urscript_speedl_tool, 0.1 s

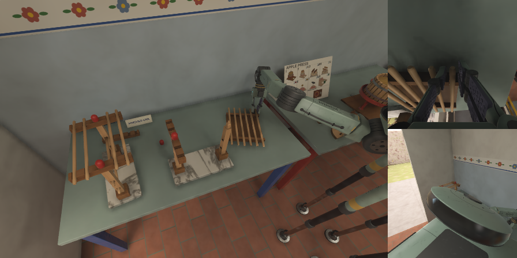R 421 819 861, -3 91 -42, 100 1 -6, 22. Base. Camera 1590, 0 76 64, 100 0 0

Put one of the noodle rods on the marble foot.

speedl(in_tool([0.000, 0.000, 0.000, 0.00, 0.00, 0.00]), a=5)
rq_move(255)
set_base([0.000, 0.000, 0.00])
